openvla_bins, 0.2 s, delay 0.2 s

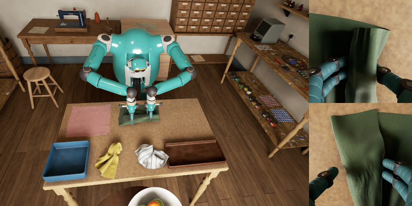R -160 104 1279, -7 72 69, -12 -70 71, 75, tips 0 -47 145, 12 45 146, -12 45 146. L -36 96 1316, -8 72 68, 14 69 -71, 33, tips 0 25 145, 12 -25 146, -12 -25 146. Base. Camera 1000, 7 -72 -69

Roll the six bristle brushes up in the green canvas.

128 129 131 128 128 128 153 128 128 128 128 128 128 128 128 128 128 128 128 128 128 128 65 128 128 128 128 128 128 128 128 128 128 128 128
